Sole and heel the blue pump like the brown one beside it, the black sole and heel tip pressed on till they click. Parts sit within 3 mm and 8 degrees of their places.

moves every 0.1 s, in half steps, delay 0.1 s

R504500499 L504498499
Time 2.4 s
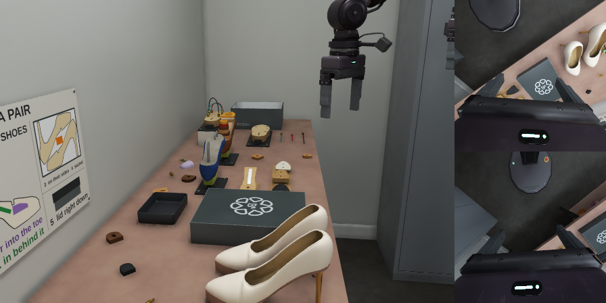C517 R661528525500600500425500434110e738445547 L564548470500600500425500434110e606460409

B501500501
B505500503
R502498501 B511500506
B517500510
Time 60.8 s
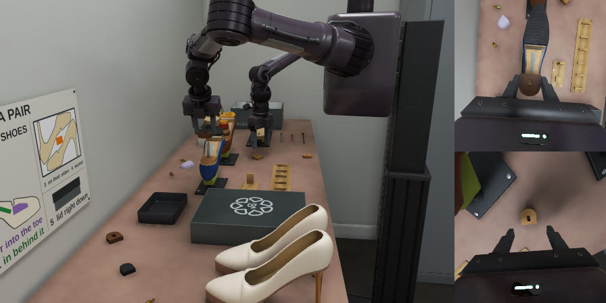C517 R532615635500600500572500569069e591510662 L482579551506593537599500483045e502494457

hold
hold
L503498499
hold
hold
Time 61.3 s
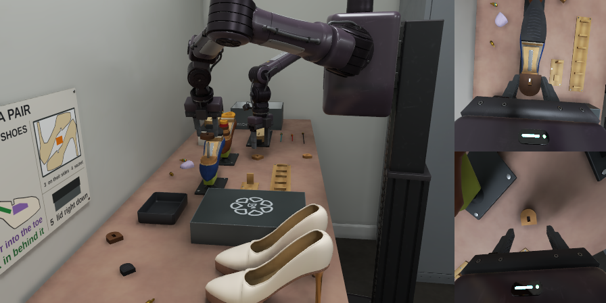C517 R532615635500600500572500569069e591510662 L482580551506593537599500483045e502495456

hold
L502500501
hold
L503498499
hold
R501500498500500500490
R498512499 L501508498
R496524501500498500500 L503516499
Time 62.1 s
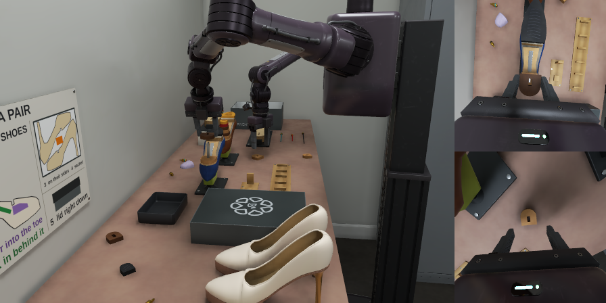C517 R532616635500600500572500569069e590510662 L482580551506593537599500483045e502495457

R495538503500496500500 L503516499e497500509
R493546502 L503514499
R498538499 L503512499
R501524498 L503516497
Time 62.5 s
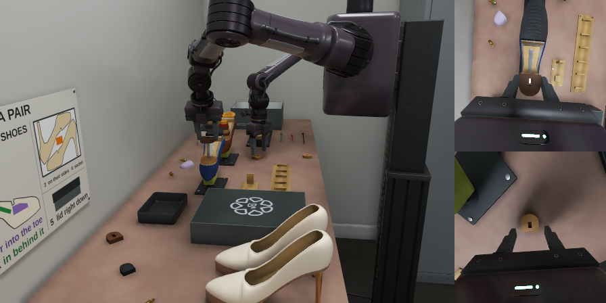C517 R530624635500600500571500571059e586514661 L482584552506593537599500483045e501495458

R501514498 L501528498
R503508499 L501544498
L501550498
L501544498
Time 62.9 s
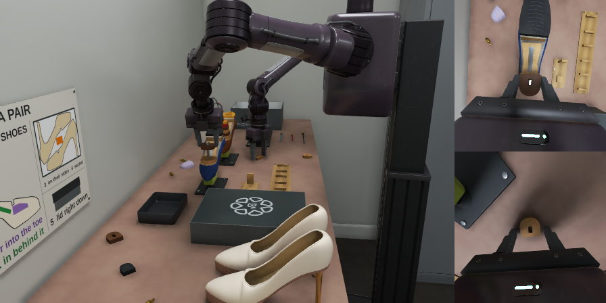C517 R530627635500600500571500571059e586515661 L482593552507593537599500483045e500500459

L503528499
R503498499 L503514497
hold
hold
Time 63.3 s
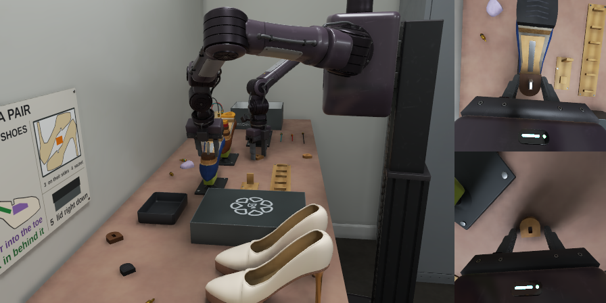C517 R530627635500600500571500571059e586515661 L482597552506593537599500483045e499501460

R501500498 L501502498
hold
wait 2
R501498498500500500473 L501502498500500500513
hold
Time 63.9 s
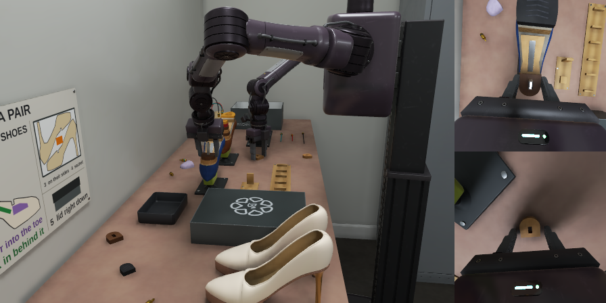C517 R530627635500600500571500571059e586515661 L482597552506593537599500483045e499501460

hold
hold
hold
hold
